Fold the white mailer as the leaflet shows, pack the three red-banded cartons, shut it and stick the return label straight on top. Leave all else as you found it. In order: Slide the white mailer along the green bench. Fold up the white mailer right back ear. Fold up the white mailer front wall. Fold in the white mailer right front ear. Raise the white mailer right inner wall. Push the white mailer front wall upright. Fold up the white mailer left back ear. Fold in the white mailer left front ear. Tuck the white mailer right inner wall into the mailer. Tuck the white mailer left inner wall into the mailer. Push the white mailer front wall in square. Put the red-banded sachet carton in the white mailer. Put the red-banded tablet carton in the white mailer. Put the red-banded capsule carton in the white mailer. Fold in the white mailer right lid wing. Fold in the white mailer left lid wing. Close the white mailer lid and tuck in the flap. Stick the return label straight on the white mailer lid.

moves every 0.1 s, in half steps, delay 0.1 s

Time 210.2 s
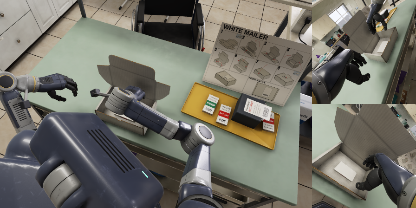C557 R488693370501600502525498597067t515506625i521587625m504587625r488588622l473590609e550675324 L422689378523597512415526454033t515478624i521429625m504429625r487429622l473427609e400707320

R584498457501464496500e596524444
R584498457501464496500e595522434
R584496457503464497500e588524424
R584496457501464496500e581522417
R585496458501464496500
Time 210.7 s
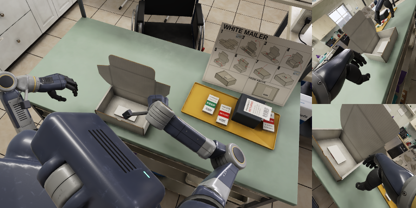C557 R511692359504600505490495599067t515506625i521587625m504587625r488588622l473590609e576682307 L422689378523597512415526454033t515478624i521429625m504429625r487429622l473427609e400707320

R584498462501464496500t500502500i500498500m500499500r500499500l500499500
R585498469501466496500t500507500i500495500m500498500
R586498479501466496500t500502500i500498500m500499500
R588498489501464496500t500499500i500501500
R588500500503464497500
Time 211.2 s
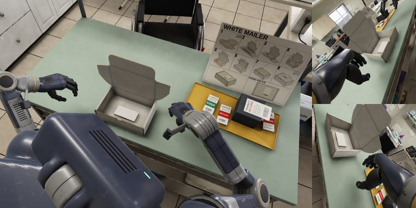C557 R535691351505599509458494590060t515510625i521584625m504586625r488587622l473589609e590688282 L422689378523597512415526454033t515478624i521429625m504429625r487429622l473427609e400707320

R589500510503464497500
R590500520501464496500
R590500529503464494500
R590500531503464494500
R590500531501464496500e518462518
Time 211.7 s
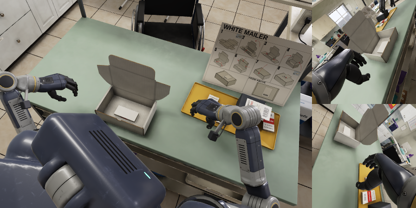C557 R559691355504599513430494571064t515508625i521586625m504586625r488587622l473589609e595686273 L422689378523597512415526454033t515478624i521429625m504429625r487429622l473427609e400707320

R589500533501464496500e518456527
R592500533503464494500e513454535
R582512534504468496500e505460540
R569534536503474497500
R551554534501484496500
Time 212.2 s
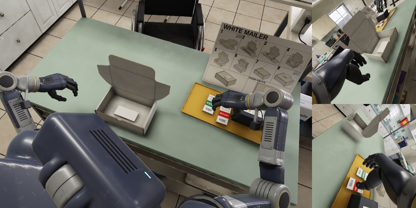C557 R584692365502599516410495543064t515508625i521586625m504586625r488587622l473589609e598675281 L422689378523597512415526454033t515478624i521429625m504429625r487429622l473427609e400707320

R530568533
R514558523501498499500
R504528507
hold
hold
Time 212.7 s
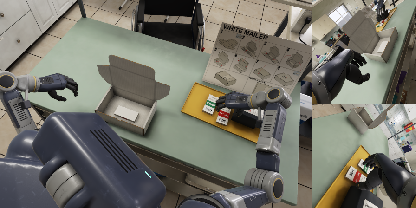C557 R592706373502599517407496536064t515508625i521586625m504586625r488587622l473589609e595675287 L422689378523597512415526454033t515478624i521429625m504429625r487429622l473427609e400707320

R499498499
hold
hold
R497498500
hold
hold
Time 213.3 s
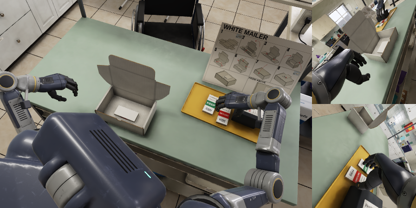C557 R591706373502598517407496536064t515508625i521586625m504586625r488587622l473589609e595675288 L422689378523597512415526454033t515478624i521429625m504429625r487429622l473427609e400707320

hold
R500536497500502500500
R500572497
R500574497e489526494
R500554497e493514496
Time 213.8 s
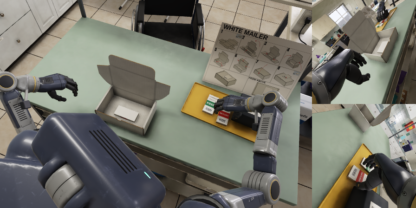C557 R591714373503598517407496537064t515508625i521586625m504586625r488587622l473589609e594679287 L422689378523597512415526454033t515478624i521429625m504429625r487429622l473427609e400707320

R500528497
hold
hold
Rt501504500i500495500m500496500r500496500l500495500
Rt501512500i500488500m500488500r500488500l500487500
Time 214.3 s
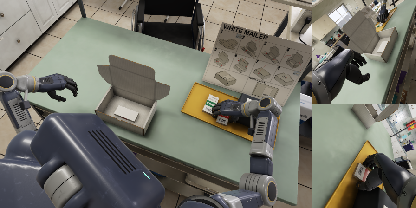C557 R591720373503598517407497537064t514507624i521586625m504586625r488587622l473589609e593681286 L422689378523597512415526454033t515478624i521429625m504429625r487429622l473427609e400707320

Ri500488500m500488500r500488500
Rt501512500i500495500m500495500r500495500l500495500
Rt501501500r500494500l500495500
Rt502507499i500497499m500499499
Rt502514498i500493499m500497499
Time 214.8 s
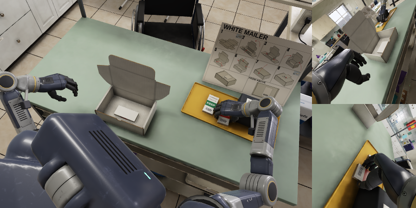C557 R592720373504598517407497537049t514512625i521576625m504576625r488575622l473576609e593681286 L422689378523597512415526454033t515478624i521429625m504429625r487429622l473427609e400707320

Rt502518498i500492499m500496499
Rr500497499
Rt502519498i499491499m500494500l500497500
Ri499490498m500494499
Rt502519497
Rt502520497
R499500499
R499480499
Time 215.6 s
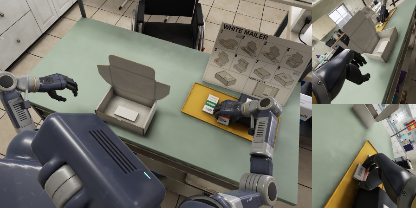C557 R591720373503598517407497537045t514513624i521573625m504574625r488572621l473570609e593681286 L422689378523597512415526454033t515478624i521429625m504429625r487429622l473427609e400707320

R497450497
R497418494
R496402490
R483400480500504500500e518468493
R468412470499510501500e518482479
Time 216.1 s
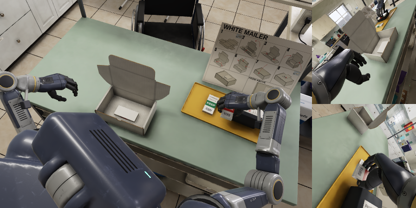C557 R590702372503598517407496537045t515514624i521573625m504574625r488571621l473570609e596676287 L422689378523597512415526454033t515478624i521429625m504429625r487429622l473427609e400707320

R444442463497520503500e510512465
R421474460499530504500t500519497e500536458
R408492459499534504500
R407496457497536506500
R407498460497536506500
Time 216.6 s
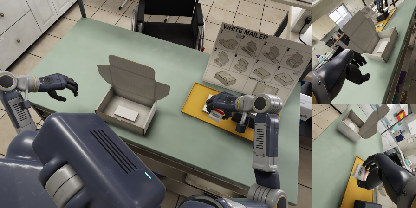C557 R571692361505599515419495559045t514514624i521573625m504574625r488571621l473570609e597680277 L422689378523597512415526454033t515478624i521429625m504429625r487429622l473427609e400707320

R407498460497534506500
R407498463499534504500
R408498467499536504500
R410498477497536503500
R411500487497534503500e490492547
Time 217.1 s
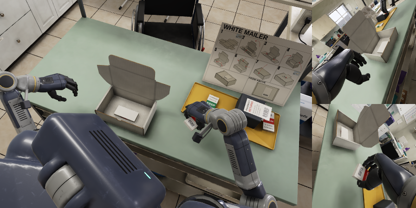C557 R546692352506599511444494583045t514514624i521573625m504574625r488571621l473570609e593688273 L422689378523597512415526454033t515478624i521429625m504429625r487429622l473427609e400707320

R414502501499534501500
R417502512500536500500
R416502524499536499500
R416502532499536499500t500519497m501493498r500500501
R419504538500536497500
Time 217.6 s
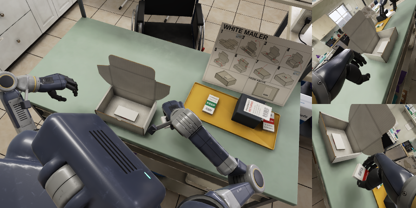C557 R523692355509599507474496597045t514514624i521573625m504574625r488571621l473570609e586684293 L422689378523597512415526454033t515478624i521429625m504429625r487429622l473427609e400707320

R421504539501536496500e419468594
R419504538500536497500i500490498r500498500e411466586
R421504539500536497500e404468573
R421504539501534496500e398472562
R421502539501534496500e392472550
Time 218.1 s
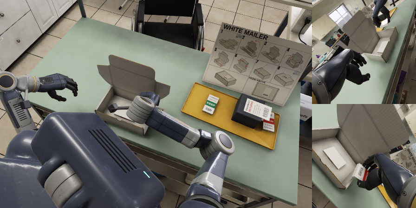C557 R501694366515599502509497600045t513514624i521573625m504574625r488571622l473570609e563676318 L422689378523597512415526454033t515478624i521429625m504429625r487429622l473427609e400707320

R419504541500534497500e390472539
R416508541500532497500e387470528
R412516539501522499500e392474517
R416522535503512500500
R450516518
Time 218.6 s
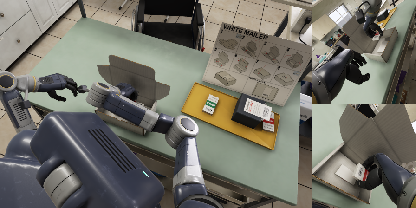C557 R477697378517598497535497594045t513514624i521573625m504574625r488570622l473570609e533668328 L422689378523597512415526454033t515478624i521429625m504429625r487429622l473427609e400707320

R484504504
hold
hold
hold
hold
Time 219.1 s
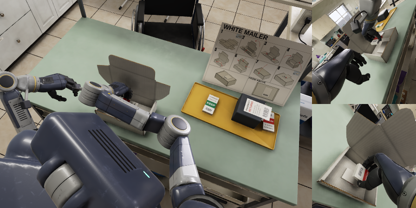C557 R473698379517599498536496593045t513514624i521573625m504574625r488570622l473570609e526667328 L422689378523597512415526454033t515478624i521429625m504429625r487429622l473427609e400707320

R501498496
hold
hold
Rt502519497m500493498
hold
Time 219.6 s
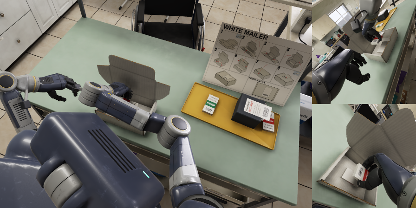C557 R473698379517599498536496593045t513514624i521573625m504574625r488570622l473570609e526667328 L422689378523597512415526454033t515478624i521429625m504429625r487429622l473427609e400707320

hold
R500536500497502494500
R501572501496504490500
R501578501497504492500
R500566503499502493500
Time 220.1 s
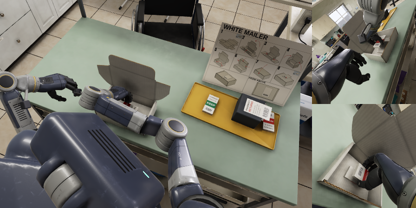C557 R473709380522598495538496593045t514514624i521573625m504574625r488570622l473570609e524670327 L422689378523597512415526454033t515478624i521429625m504429625r487429622l473427609e400707320

R500546500
R503528497t501514498i500492499m500495498
R501512496t500505500i500497500m500498500
Rt500499500i500501500m500501500r500501500l500501500
Rt500498500i500502500m500502500r500503500l500503500
Rt500497500i500503500m500503500r500504500l500504500
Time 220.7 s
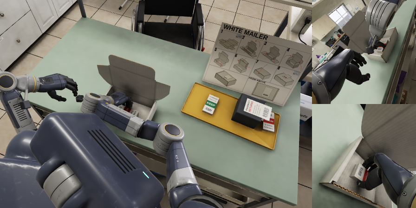C557 R473717380524597495538495592047t514513624i521574625m504575626r487570622l473570609e522674325 L422689378523597512415526454033t515478624i521429625m504429625r487429622l473427609e400707320

Rt500496500i500504500m500504500r500506500l500505500
Rt500492500i500512500m500511500r501514501l500517500
Rt501495500m500510500r500518500l500515500
Rr500511500l500508499
Rr500503499l500502499
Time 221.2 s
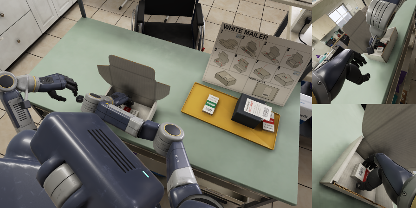C557 R473718380524597495538496592065t514505624i521586626m504585625r488585622l473588610e522675325 L422689378523597512415526454033t515478624i521429625m504429625r487429622l473427609e400707320

hold
Rt500501500
hold
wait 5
R513456487e514480511
R523412477e524464518
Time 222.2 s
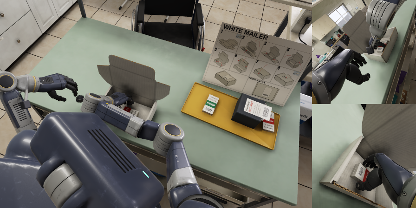C557 R473718380524597495538496592067t515506624i521588625m504587625r488588621l473590609e522675325 L422689378523597512415526454033t515478624i521429625m504429625r487429622l473427609e400707320

R527394476
R533400473
R552420468500500506500e552476510
R572446459501500510500e595468507
R592474454501498513500e616470498
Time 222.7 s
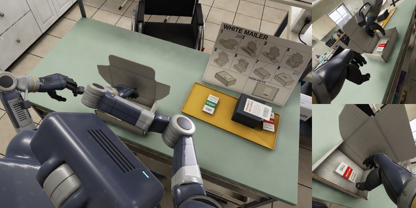C557 R481694374522597495538496593067t515506624i521588625m504588625r488588621l473590609e532666328 L421689378523597512415526454033t515478624i521429625m504429625r487429622l473427609e400707320

R601490451500498514500e627486481
R602498450500498514500e630484467
R601498451501496516500e633468452
R599498450501496516500e636460436
R601500451501498516500e629458417
